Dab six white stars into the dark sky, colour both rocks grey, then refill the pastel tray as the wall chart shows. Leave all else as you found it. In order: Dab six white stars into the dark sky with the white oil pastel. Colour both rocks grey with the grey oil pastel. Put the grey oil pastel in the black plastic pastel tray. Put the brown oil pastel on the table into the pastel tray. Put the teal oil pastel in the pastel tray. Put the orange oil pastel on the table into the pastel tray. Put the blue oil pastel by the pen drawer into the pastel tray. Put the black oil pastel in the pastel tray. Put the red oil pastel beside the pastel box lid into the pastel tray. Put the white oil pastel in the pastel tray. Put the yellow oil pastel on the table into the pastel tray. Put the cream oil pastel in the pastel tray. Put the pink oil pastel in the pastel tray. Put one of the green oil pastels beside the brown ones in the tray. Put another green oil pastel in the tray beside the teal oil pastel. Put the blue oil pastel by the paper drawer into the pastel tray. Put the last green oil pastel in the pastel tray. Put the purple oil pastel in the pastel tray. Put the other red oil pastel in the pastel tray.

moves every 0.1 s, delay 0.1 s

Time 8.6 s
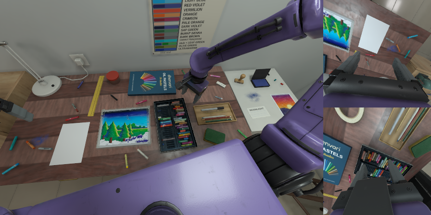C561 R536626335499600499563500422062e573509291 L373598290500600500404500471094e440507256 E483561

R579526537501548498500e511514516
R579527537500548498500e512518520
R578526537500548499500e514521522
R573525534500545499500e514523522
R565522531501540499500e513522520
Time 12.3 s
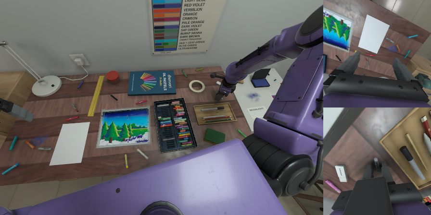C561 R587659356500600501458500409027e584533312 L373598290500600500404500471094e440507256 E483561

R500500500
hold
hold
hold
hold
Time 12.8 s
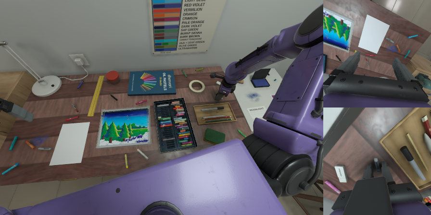C561 R587659356500600500458500409027e584533312 L373598290500600500404500471094e440507256 E483561

hold
hold
R500499500500500500473
hold
hold
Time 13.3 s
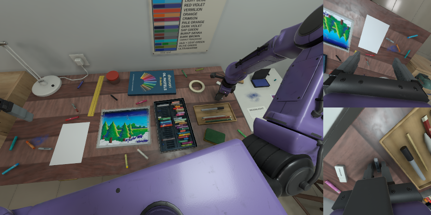C561 R587659356500600500458500409025e584533312 L373598290500600500404500471094e440507256 E483561

hold
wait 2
R500488500
R498475499500499500500
R485458497500495500500
R469450493500489501500
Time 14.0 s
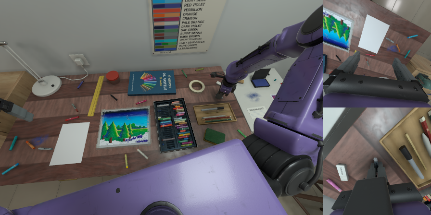C561 R587658356500600501458500409009e584531310 L373598290500600500404500471094e440507256 E483561

R447458488500482502500e484468477
R430474484500476503500e482477485
R419489481500472504500
R414497480500470505500
R412499479500469505500
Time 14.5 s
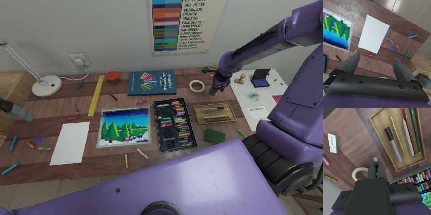C561 R567642352497600501480501402009e577519303 L373598290500600500404500471094e441507256 E483561

R411500479500469505500e472499508
R410500478499469505500e471502510
R410500478499469505500e471506512
R410500478498469505500
R411500478498469505500
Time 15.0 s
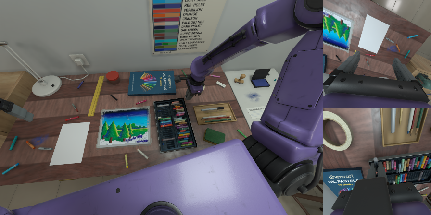C561 R533642344492600498522500402009e565518306 L373598290500600500404500471094e441507256 E483561

R411500478498469505500
R410500478498469505500
R410500478497469505500e462522516
R410500478497469505500e461527516
R411500478496469504500e459531515
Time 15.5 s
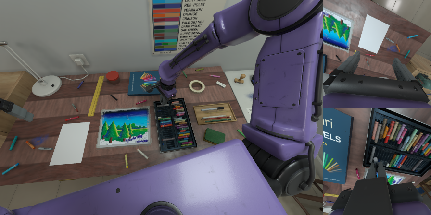C561 R502642337489599492556500417009e549523311 L373598290500600500404500471094e441507256 E483561

R411500478496469504500e455534511
R411499477496469504500e451538508
R413500477496470504500e449541504
R419503478495472504500e450545501
R429507481494476504500e454548499
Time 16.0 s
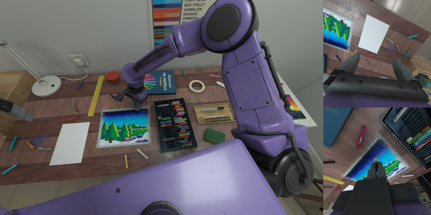C561 R464642328491598482588499452009e531536315 L373598290500600500404500471094e441507256 E483561

R448512485493482504500
R467514490493489503500
R484512495
hold
hold
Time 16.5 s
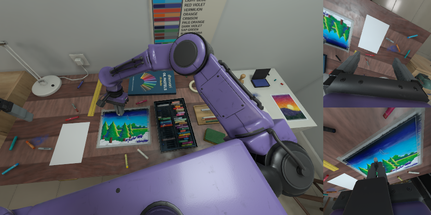C561 R444646322493596472597499474009e518552315 L373598290500600500404500471094e441507256 E483561

R499500500500500501500
hold
R500500500
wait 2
R499503501493500502500
R498507501485500504500
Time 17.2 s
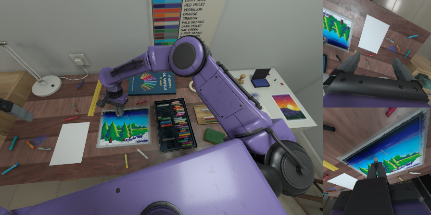C561 R444647322492595471597500474009e518553315 L373598290500600500404500471094e440507256 E483561

R497511502478500505500
R497514503476500506500
R498516502481500505500
R499517501488500504500
R500513500
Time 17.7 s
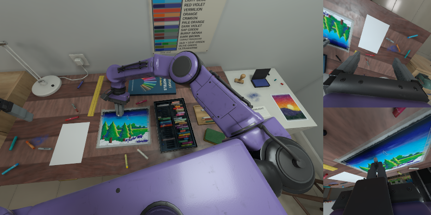C561 R442650322487586451597500474009e519568318 L373598290500600500404500471094e440507256 E483561

R500507500498500501500
hold
hold
hold
hold
R500502499
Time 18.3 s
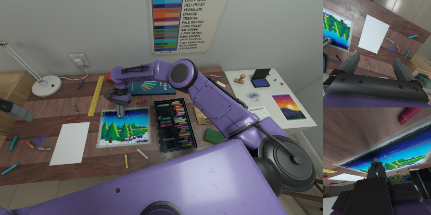C561 R442654323485582445597500474009e518573318 L373598290500600500404500471094e440507256 E483561

R500504500
R500506500
R500506500
R500506500
R500500500
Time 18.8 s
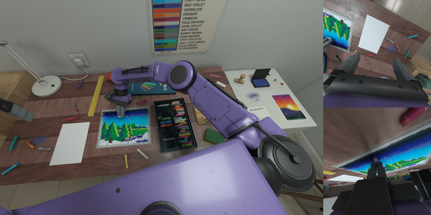C561 R442655323485582444597500474009e518574318 L373598290500600500404500471094e440507256 E483561

hold
hold
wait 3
R500499500
R500496500
R501493501
